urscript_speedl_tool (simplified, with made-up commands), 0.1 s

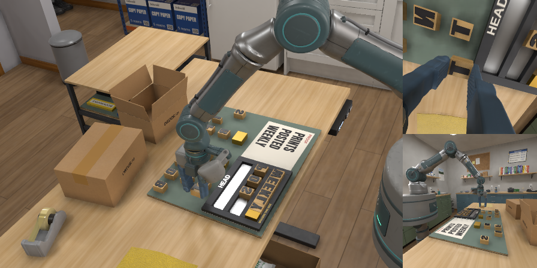R -90 918 896, -1 100 0, 87 0 -50, 35. Base. Camera 982, -6 62 78, 99 10 0

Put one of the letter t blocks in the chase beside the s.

speedl(in_tool([0.068, 0.200, -0.013, 0.00, 0.00, 0.00]), a=5)
rq_move(184)
set_base([0.000, 0.000, 0.00])
